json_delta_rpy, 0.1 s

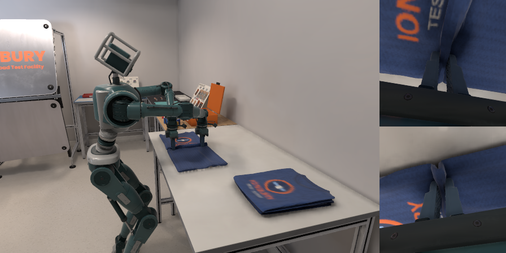R 533 -4 17, 0 0 -100, 0 -100 0, 9. L 339 -3 17, 1 0 -100, -1 -100 0, 12. Base. Camera 42 -1416 581, 27 92 -28, 96 -28 -1

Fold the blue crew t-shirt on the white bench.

{"right": {"position": {"x": 0.4, "y": -0.2, "z": 0.0}, "rotation": {"roll": -0.2, "pitch": 0.2, "yaw": 0.1}, "grip": 0.04}, "left": {"grip": 0.06}}
